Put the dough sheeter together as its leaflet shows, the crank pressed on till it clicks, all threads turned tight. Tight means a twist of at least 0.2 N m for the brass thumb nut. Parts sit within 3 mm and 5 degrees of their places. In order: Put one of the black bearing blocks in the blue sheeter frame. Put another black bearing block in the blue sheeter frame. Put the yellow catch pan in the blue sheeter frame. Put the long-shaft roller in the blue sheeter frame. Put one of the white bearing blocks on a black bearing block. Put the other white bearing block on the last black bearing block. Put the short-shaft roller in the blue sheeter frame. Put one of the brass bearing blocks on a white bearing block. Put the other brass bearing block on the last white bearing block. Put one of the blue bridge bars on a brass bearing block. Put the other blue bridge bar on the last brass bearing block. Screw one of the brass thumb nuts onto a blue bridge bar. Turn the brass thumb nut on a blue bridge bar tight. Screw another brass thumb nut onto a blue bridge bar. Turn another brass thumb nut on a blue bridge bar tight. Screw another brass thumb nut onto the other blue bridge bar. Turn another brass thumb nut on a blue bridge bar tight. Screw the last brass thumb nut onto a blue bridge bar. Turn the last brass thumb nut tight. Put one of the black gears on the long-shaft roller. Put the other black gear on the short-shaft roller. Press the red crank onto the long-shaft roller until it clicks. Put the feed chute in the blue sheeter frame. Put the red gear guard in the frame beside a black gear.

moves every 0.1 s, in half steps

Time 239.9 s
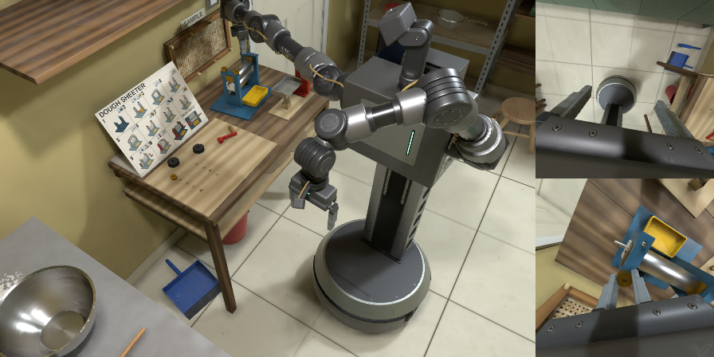C547 R458752686499600499520499402024e487693624 L517721420500600500425500566110e586637431

R504494502501538497500
R504494502502538499500
R503494501502530499500
hold
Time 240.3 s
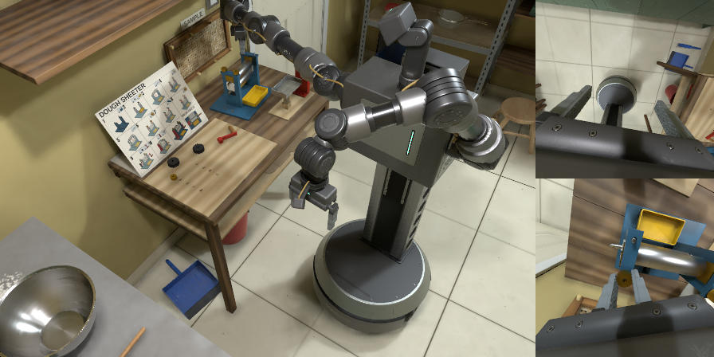C547 R458752686500600499496499400024e487693624 L517721420500600500425500566110e586637431

hold
hold
R504494500500518500500
R504494500500534500500e503494501
